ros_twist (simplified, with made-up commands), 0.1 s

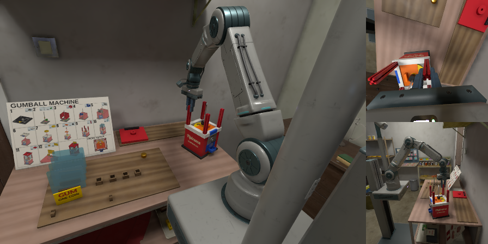R 601 -81 249, 0 0 -100, 95 30 0, 16. Base. Camera -167 377 615, 78 -43 -45, -44 -89 9

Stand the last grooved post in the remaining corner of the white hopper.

twist: {linear: {x: 0.000, y: 0.000, z: 0.000}, angular: {x: 0.00, y: 0.00, z: 0.00}}
gripper: {position: 0.037}
cmd_vel: {linear: {x: 0.000, y: 0.000}, angular: {z: 0.00}}
